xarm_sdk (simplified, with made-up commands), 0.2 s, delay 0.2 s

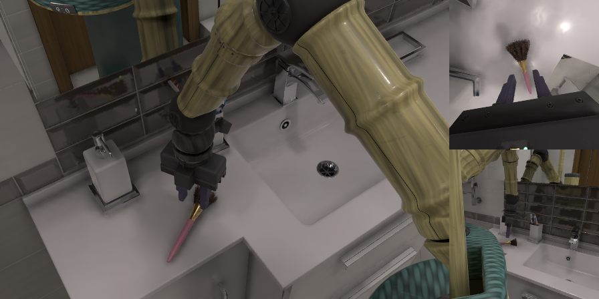R 478 -267 72, 2 9 -100, -97 23 0, 36. Camera 322 231 833, 12 -63 -76, -98 -19 0
arm.set_servo_cartesian([477.7, -266.6, 71.7, 179.9, 5.1, -103.4])
arm.set_gripper_position(278)

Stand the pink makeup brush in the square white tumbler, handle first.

arm.set_servo_cartesian([477.8, -264.3, 57.1, 179.8, 5.1, -103.4])
